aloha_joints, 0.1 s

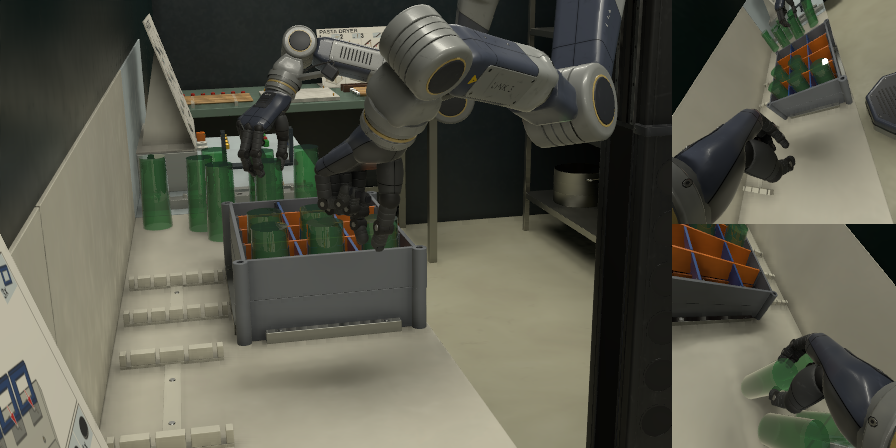R joints 34 22 -22 85 36 -81 -49, 514 -235 129, 0 0 -100, 76 64 0, 42, tips 15 17 124, 24 75 125, 6 75 125, -10 40 60, -21 39 54. L joints 53 49 -16 56 51 -109 -93, 465 456 192, 0 0 -100, -42 91 0, 5, tips 15 -32 124, 16 -61 125, 6 -43 74, -10 -40 66, -21 -39 60. Torso joints 723. Base. Camera 653 1382 475, -15 -95 -27, -99 17 -3
[0.931, 0.854, -0.285, 0.975, 0.888, -1.906, -1.631, 0.06, 0.015, -0.032, 0.124, 0.016, -0.061, 0.125, 0.006, -0.043, 0.074, -0.010, -0.040, 0.066, -0.021, -0.039, 0.060, 0.586, 0.382, -0.381, 1.486, 0.635, -1.416, -0.863, 0.44, 0.015, 0.017, 0.124, 0.024, 0.075, 0.125, 0.006, 0.075, 0.125, -0.010, 0.040, 0.060, -0.021, 0.039, 0.054, 0.723, 0.000, 0.000, 0.000]

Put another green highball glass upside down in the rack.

[0.932, 0.855, -0.284, 0.977, 0.888, -1.908, -1.630, 0.05, 0.015, -0.032, 0.124, 0.015, -0.060, 0.125, 0.007, -0.043, 0.073, -0.010, -0.040, 0.066, -0.021, -0.039, 0.059, 0.613, 0.418, -0.420, 1.540, 0.653, -1.474, -0.802, 0.29, 0.016, 0.037, 0.120, 0.023, 0.064, 0.123, 0.006, 0.065, 0.123, -0.010, 0.041, 0.058, -0.021, 0.040, 0.052, 0.722, 0.000, 0.000, 0.000]
